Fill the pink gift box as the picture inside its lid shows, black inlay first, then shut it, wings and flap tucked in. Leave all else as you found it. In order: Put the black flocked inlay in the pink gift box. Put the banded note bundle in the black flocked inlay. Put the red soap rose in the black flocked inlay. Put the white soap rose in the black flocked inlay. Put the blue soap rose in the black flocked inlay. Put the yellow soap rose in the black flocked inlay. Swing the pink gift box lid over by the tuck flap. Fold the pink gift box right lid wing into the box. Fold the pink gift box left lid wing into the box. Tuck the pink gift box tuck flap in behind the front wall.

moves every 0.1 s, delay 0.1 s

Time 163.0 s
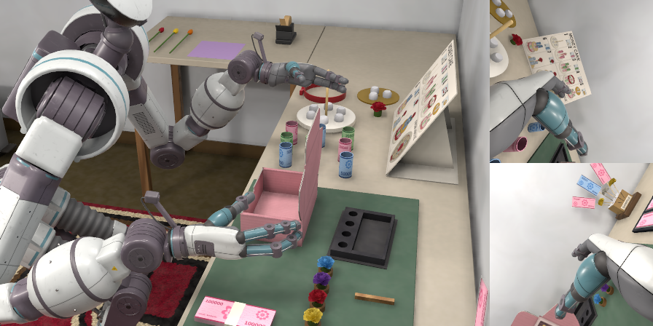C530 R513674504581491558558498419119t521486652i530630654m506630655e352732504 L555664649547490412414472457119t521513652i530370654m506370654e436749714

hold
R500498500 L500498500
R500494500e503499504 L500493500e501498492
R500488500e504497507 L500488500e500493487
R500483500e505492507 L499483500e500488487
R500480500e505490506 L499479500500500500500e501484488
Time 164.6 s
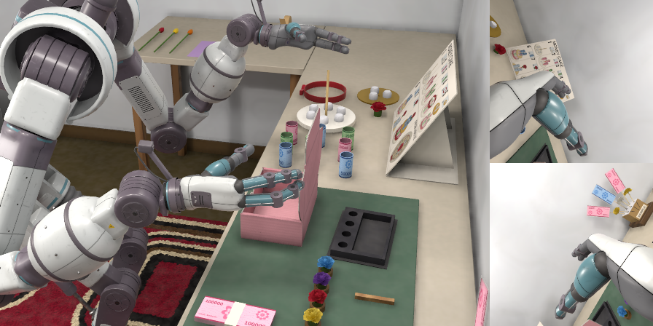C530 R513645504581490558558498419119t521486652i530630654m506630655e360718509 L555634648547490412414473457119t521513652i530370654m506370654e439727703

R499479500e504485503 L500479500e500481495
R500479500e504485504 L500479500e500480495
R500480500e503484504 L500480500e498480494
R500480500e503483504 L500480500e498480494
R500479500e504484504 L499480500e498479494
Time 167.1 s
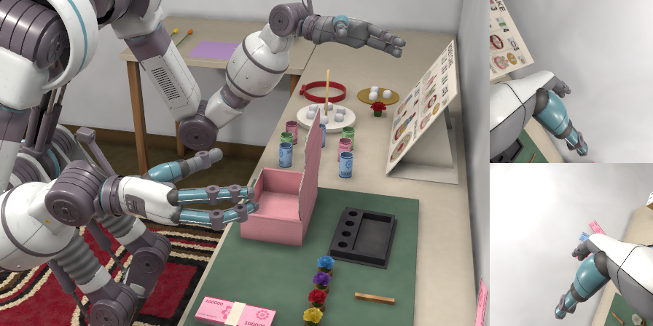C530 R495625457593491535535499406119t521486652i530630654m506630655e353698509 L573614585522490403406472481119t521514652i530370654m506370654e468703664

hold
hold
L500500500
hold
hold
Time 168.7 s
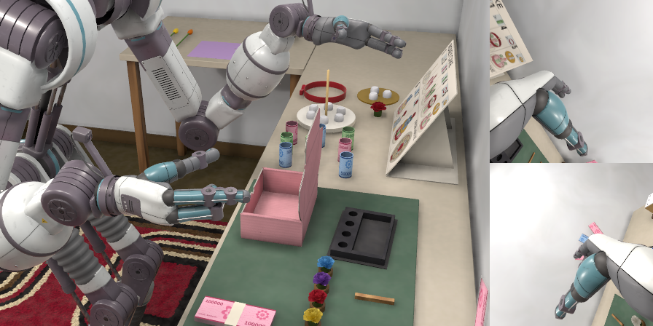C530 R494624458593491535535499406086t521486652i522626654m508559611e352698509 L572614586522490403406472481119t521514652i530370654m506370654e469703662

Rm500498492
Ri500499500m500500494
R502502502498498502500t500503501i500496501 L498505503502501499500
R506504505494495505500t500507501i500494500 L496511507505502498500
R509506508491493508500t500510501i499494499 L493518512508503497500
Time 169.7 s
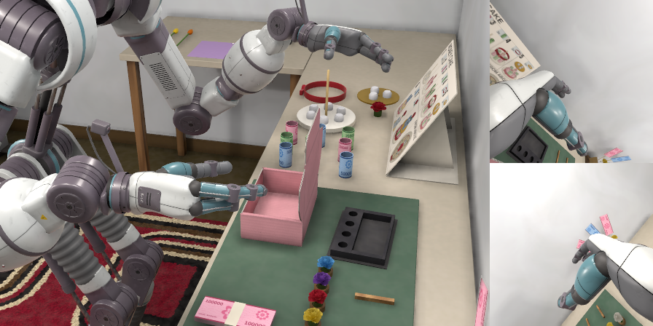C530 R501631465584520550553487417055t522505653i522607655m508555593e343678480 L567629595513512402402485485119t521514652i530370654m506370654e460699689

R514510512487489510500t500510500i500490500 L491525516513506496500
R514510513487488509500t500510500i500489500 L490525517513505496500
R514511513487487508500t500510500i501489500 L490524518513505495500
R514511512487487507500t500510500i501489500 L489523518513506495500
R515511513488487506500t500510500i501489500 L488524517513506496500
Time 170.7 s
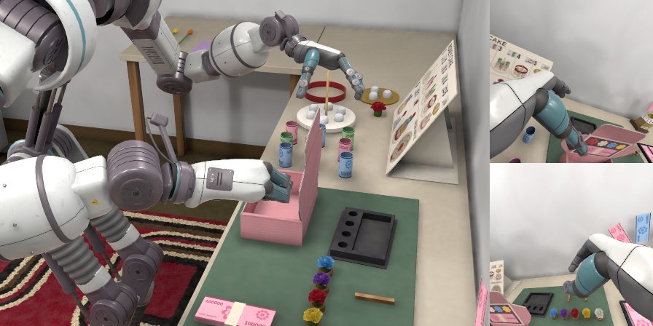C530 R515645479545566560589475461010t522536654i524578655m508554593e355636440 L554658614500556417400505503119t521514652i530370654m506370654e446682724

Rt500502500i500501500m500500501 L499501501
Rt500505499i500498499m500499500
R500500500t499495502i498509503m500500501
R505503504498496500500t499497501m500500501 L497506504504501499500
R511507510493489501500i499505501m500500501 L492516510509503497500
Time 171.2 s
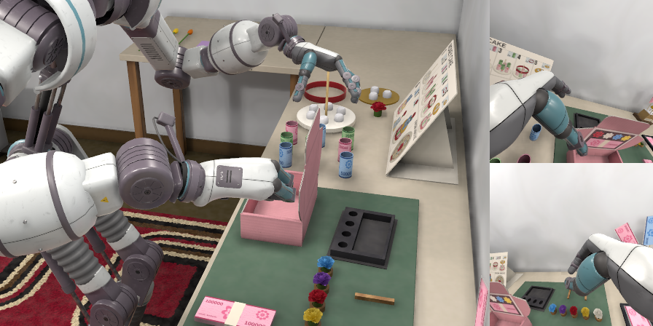C530 R515646480543567560590475465003t522540653i524575655m508554592e357634438 L554659615500558418400506505119t521514652i530370654m506370654e445681725

R514509513491486501500 L489520512511505496500
R513508512491486501500 L489519511510505496500
R511507511492487501500 L490517510509504496500
R509506509494490500500 L491513507508503497500
R507505506495492500500 L493510505506503498500
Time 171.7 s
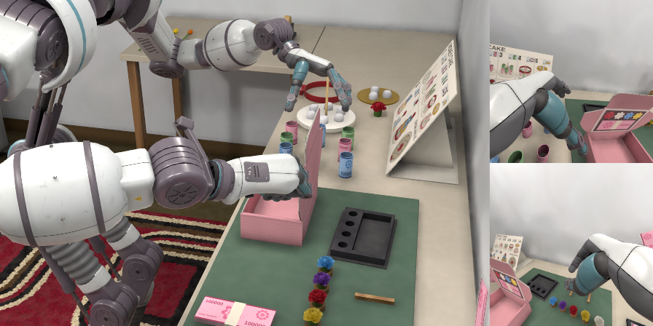C530 R521651486527577557596473492006t521539653i523577655m508554593e372614429 L548669621499572430402512514119t521514652i530370654m506370654e440674733

R506504505496493500500 L494509504506503498500
R506504506496493500500e513528503 L494510505506502498500
R508506507495492500500e517542507 L492512505507502498500
R512507510493488500500e528550510 L488516507509504497500
R515508514491484499500 L486519508511505496500
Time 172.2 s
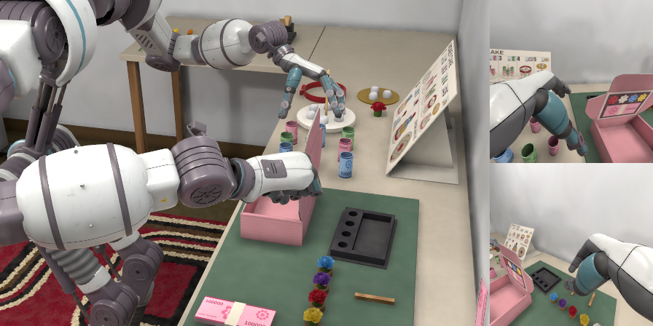C530 R524654489519582554596473509007t521539653i523577655m508554593e382630431 L544676624499580440403514520119t521514652i530370654m506370654e437670737

R516510515491483499500 L484521508512505496500
R516509515492482498500 L485519507511505496500
R515508515492482498500 L488514505508504497500
R515508515492483498500 L492509503506502499500
R515509515492483498500 L496504501503501500500
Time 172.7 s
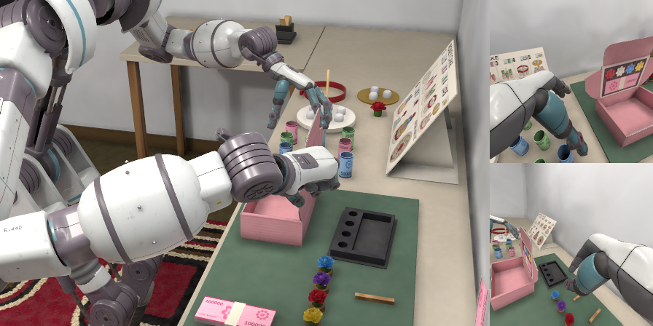C530 R532659497505590544586474544007t521539653i523577655m508554593e404646436 L537686628501590456406516531119t521514652i530370654m506370654e433665741

R515510515493482497500
R515509514493482497500
R514508514494482496500
R514508514495482496500
R514509514495482496500
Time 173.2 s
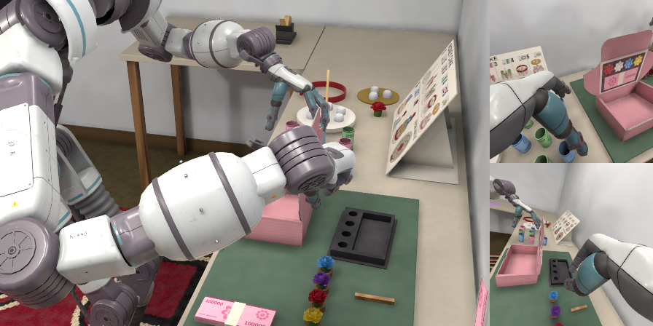C530 R540664504497594533564477573007t521539653i523577655m508554593e425652443 L536686628500591458406515531119t521514652i530370654m506370654e433665742

R514508514495482496500
R513508514495482496500
R513509514495482496500
R513509514495482496500
R513509514496482496500
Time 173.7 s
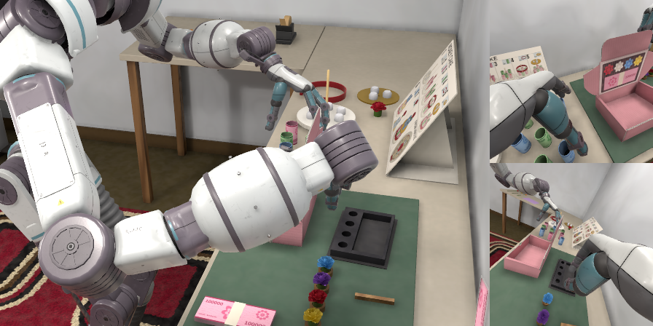C530 R547670511495597523533480592007t521539653i523577655m508554593e444654451 L536686628500591458406515531119t521514652i530370654m506370654e433665742

R512509514496482496500
R512509514496482496500
R512509513496482496500
R512509513496482496500
R511510514497481496500
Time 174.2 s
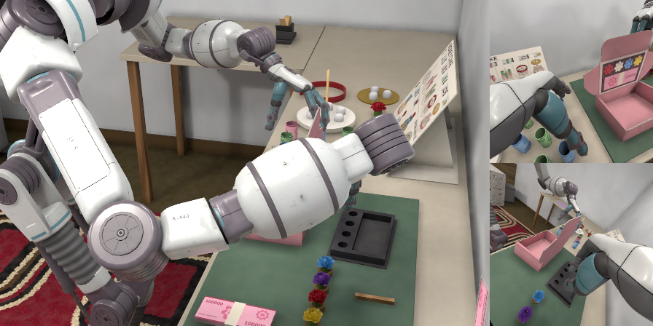C530 R553674518496599515502485599007t521539653i523577655m508554593e456654459 L536686628500591458406515531119t521514652i530370654m506370654e433665742

R511509514498481497500
R510510514500481497500
R509510513501481497500e524493517
R509511513501481498500e523486511
R509510513501481498500e524482511
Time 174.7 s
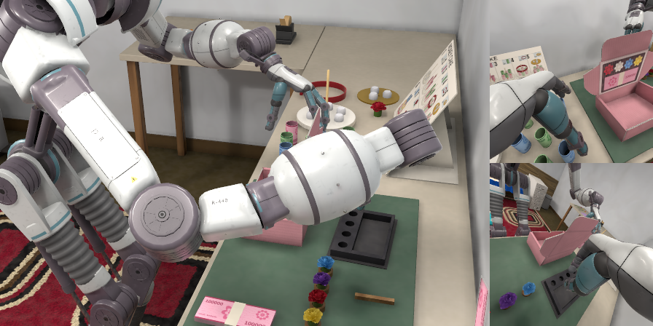C530 R559680525498599513466487593007t521539653i523577655m508554593e470652468 L536686628500591458406515531119t521514652i530370654m506370654e433665742

R509511513501481498500e524481511
R509510514501481498500e524477511
R508512514501481498500e523476511
R507511514502481498500e523475513
R506512514502481498500e522479515
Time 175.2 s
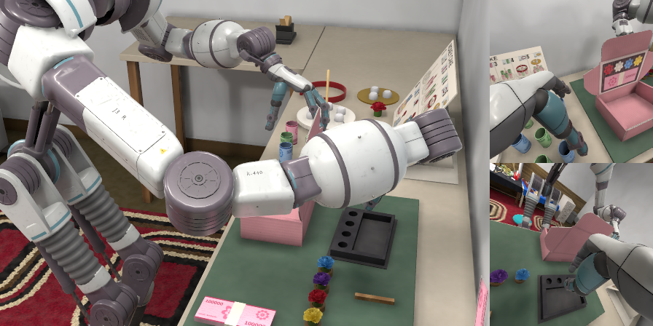C530 R564687533496599515431487571007t521539653i523577655m508554593e486638476 L536686628500591458406515531119t521514652i530370654m506370654e433665742

R505511515501481498500e521483518
R505512515501482498500e521482519
R506511515502482498500e521479520
R505510514502482498500e518484521
R503509511501486499500e514488517
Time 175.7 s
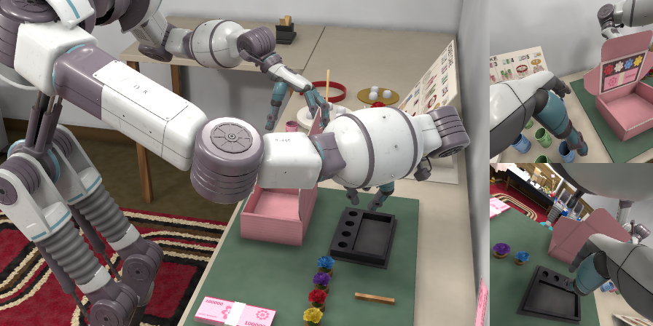C530 R567693541494598517410487542007t521539653i523577655m508554593e497628487 L536686628500591458406515531119t521514652i530370654m506370654e433665742

R502506508500491499500e510489511
R501502503500495499500
hold
R500500500
hold
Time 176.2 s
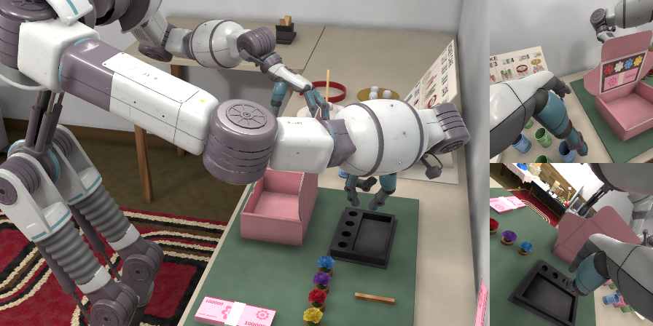C530 R568695543493598517406488531007t521539653i523577655m508554593e500625490 L536686628500591458406515531119t521514652i530370654m506370654e433665742

hold
R500500500
hold
hold
R498510500
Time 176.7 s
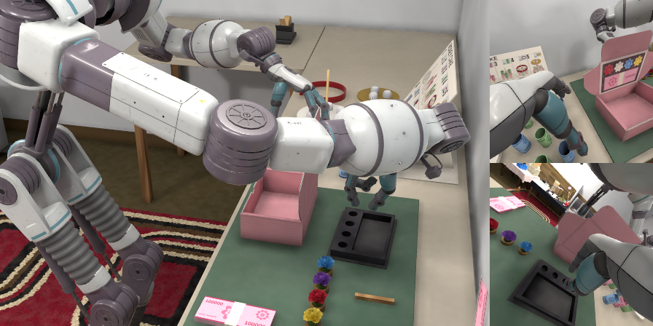C530 R568695544493598517406488531007t521539653i523577655m508554593e500626490 L536686628500591458406515531119t521514652i530370654m506370654e433665742

R495522499
R493530499
R493531499
R495528500499501500500e498510503
R497524500e499507504
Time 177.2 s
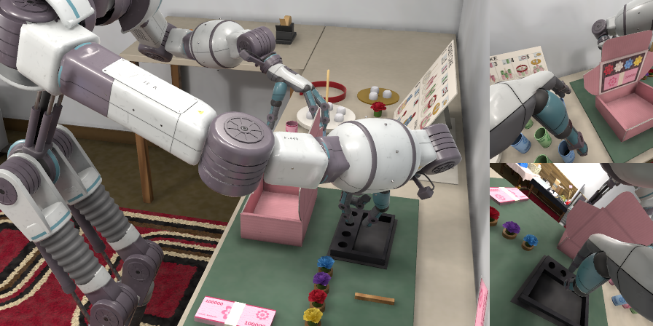C530 R565708543493598517406487531007t521539653i523577655m508554593e498632490 L536686628500591458406515531119t521514652i530370654m506370654e433665742

R499518500500500500500e500506505
R499515500
R499509500
hold
hold
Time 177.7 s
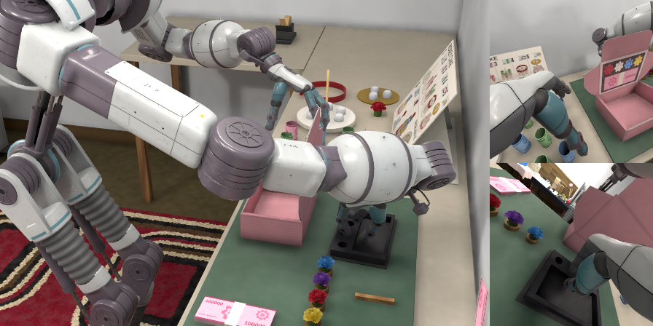C530 R564716543493598517406487532007t521539653i523577655m508554593e498635492 L536686628500591458406515531119t521514652i530370654m506370654e433665742

hold
hold
R500502500
R500504500
R500505500
R501503500
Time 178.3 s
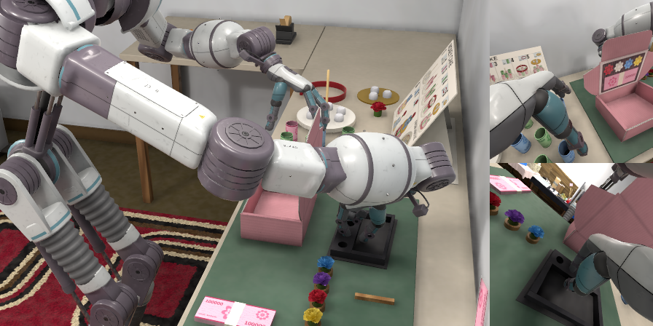C530 R564717543493598517406488532006t521539653i523577655m508554593e498636493 L536686628500591458406515531119t521514652i530370654m506370654e433665742

R500500500
hold
Rt501499500
hold
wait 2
R499501500t500502500i500498500
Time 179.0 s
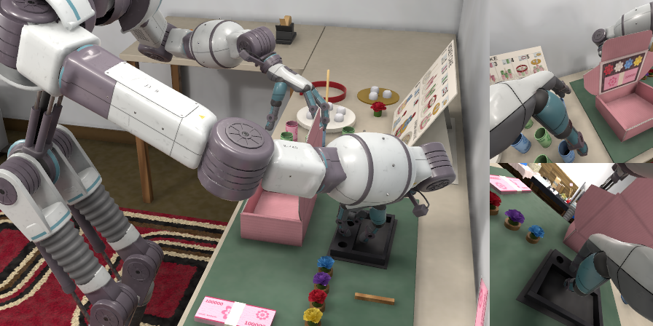C530 R564717543493598517406488532007t522539653i523578655m508554593e498636493 L536686628500591458406515531119t521514652i530370654m506370654e433665742

R498502501t500504500i501496500
R498502501i501496500
R498503500t500504500i500495500
R499503500t500504500i499500500
Ri500501500
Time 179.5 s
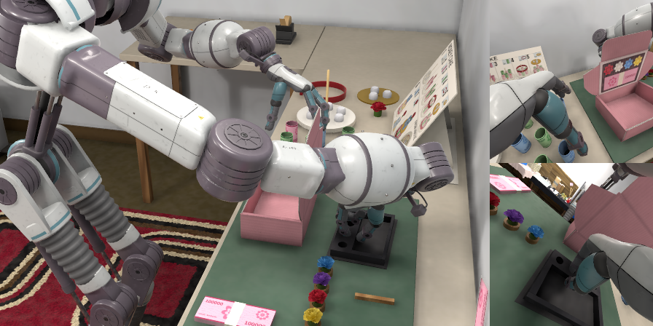C530 R564717543493598517406488532000t521543653i524574655m508554593e497636492 L536686629500591458406515531119t521514652i530370654m506370654e433665742

Rt501501500i501497499
Rt501504499i501491498m500500497
Rt501508497i502487496m500499496
Rt501510497i502487496m500499496
R500500500t501511497m500500496
R500489500m500500496
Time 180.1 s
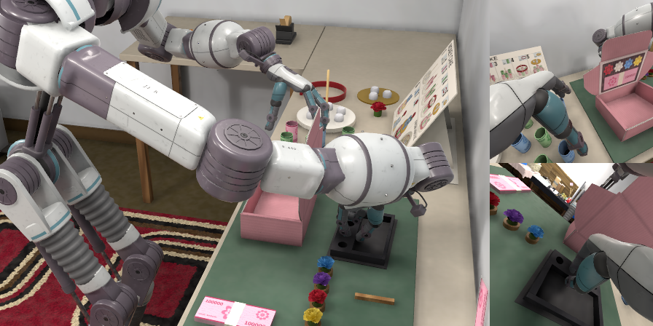C530 R564717543493598517406488532000t521544653i524572655m508553589e497636492 L536686629500591458406515531119t521514652i530370654m506370654e433665742

R500475500t501509497i501490497m500500496
R500463499499500500500t502505499i501495499m500500496
R498460495498501500500i501496499m500500496e500480485
R494463484493502500500i501495499m500501497e497476479
R490467473488503500500t502507498i501494498m500501497e496469475
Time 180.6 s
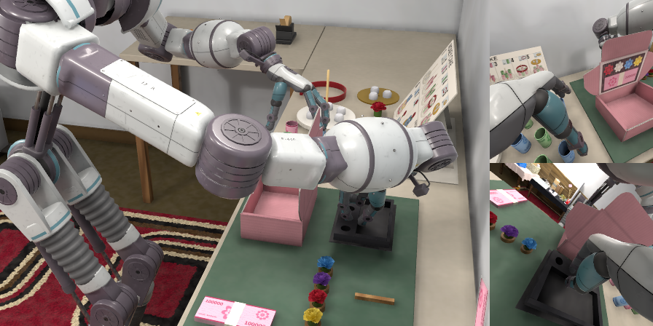C530 R563703542493599515406489532000t521543653i524572655m508554583e497630487 L536686628500591457406515531119t521514652i530370654m506370654e433665742

R487473465484505501500t502508498i501492498e494465474
R486477462482506501500t501509497i501491497m500501498e492468476
R485480463482506500500t501511497i501490497e493467479
R485481466482506500500t502512496e493464481
R483481471482507499500m500500499e492470483
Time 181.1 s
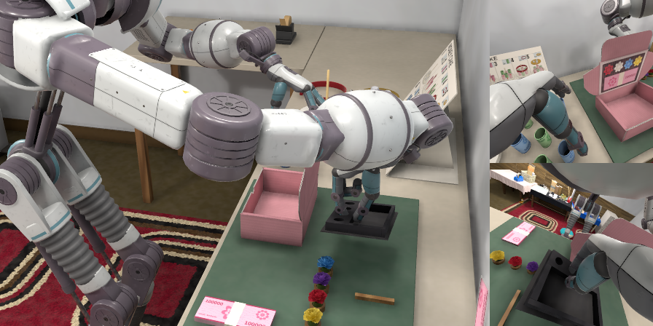C530 R556689523494599486409500542000t521544653i524571655m508556580e493612473 L536686628500590457406515531119t521514652i530370654m506370654e433665742

R481484475482508499500e490479484
R481484479482508498500i502489496e492477487
R482487482484507498500e495471491
R489491489490505499500e497478495
Re499491499
